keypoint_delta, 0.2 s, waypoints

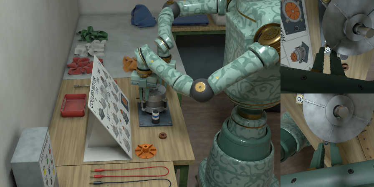R 103 828 1398, 1 100 0, -98 1 21, 14. L 11 827 1283, -2 100 1, 98 2 -21, 14. Base. Camera 946, 0 53 85, 100 1 0

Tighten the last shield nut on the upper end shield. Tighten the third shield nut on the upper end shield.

R501500500491500494509500505 L498500501491501494510501505 B500500500
